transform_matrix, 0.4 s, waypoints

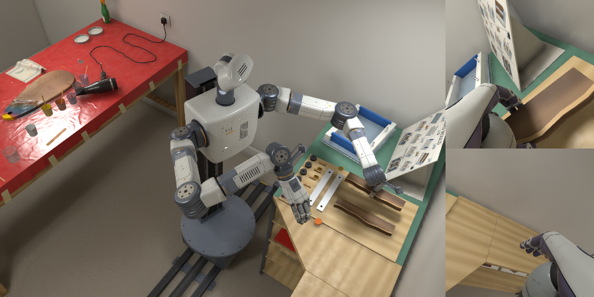R 552 -74 1160, 0 0 -100, 100 0 0, 96, tips 15 -12 123, 21 106 124, 4 106 125, -13 107 122, -28 104 102. L 618 396 934, 1 0 -100, 20 -98 0, 48, tips 16 -14 124, 23 -77 125, 6 -77 125, -10 -40 59, -21 -41 54. Base. Camera 994 -742 2296, -53 41 -74, 61 80 1
right matrix: 0.000 1.000 -0.001 0.552 1.000 0.000 0.001 -0.074 0.001 -0.001 -1.000 1.160; gripper: 0.096; thumb: 0.015 -0.012 0.123; index: 0.021 0.106 0.124; middle: 0.004 0.106 0.125; ring: -0.013 0.107 0.122; little: -0.028 0.104 0.102
left matrix: 0.980 0.197 0.005 0.618 0.197 -0.980 0.003 0.396 0.006 -0.002 -1.000 0.934; gripper: 0.048; thumb: 0.016 -0.014 0.124; index: 0.023 -0.077 0.125; middle: 0.006 -0.077 0.125; ring: -0.010 -0.040 0.059; little: -0.021 -0.041 0.054
base: 0.000 0.000 0.000

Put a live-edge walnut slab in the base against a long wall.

right matrix: 0.000 1.000 0.000 0.551 1.000 0.000 0.000 -0.073 0.000 0.000 -1.000 1.160
left matrix: 0.962 -0.272 0.003 0.536 -0.272 -0.962 -0.002 0.484 0.003 0.001 -1.000 0.962; gripper: 0.034; thumb: 0.016 -0.036 0.121; index: 0.023 -0.068 0.124; middle: 0.006 -0.067 0.123; ring: -0.010 -0.041 0.057; little: -0.021 -0.041 0.051
base: 0.000 0.001 0.000
